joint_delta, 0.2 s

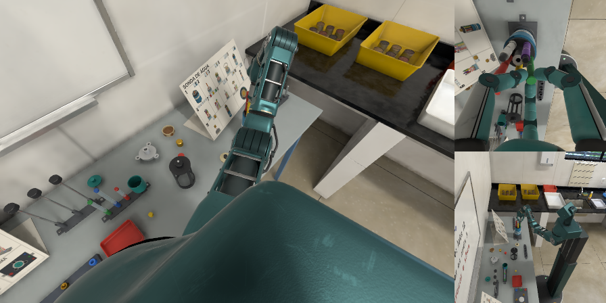R joints 74 60 66 21 -92 152, 282 -569 1102, -2 0 -100, -78 62 1, 12, tips 0 -13 152, 13 8 152, -13 8 152. Torso joints 712. Base. Head -56 57. Camera 70 -58 1593, 31 -45 -84, -83 -56 0

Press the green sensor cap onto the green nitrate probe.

R502505493509498491502t500498500i501501500m499501500 B500500500
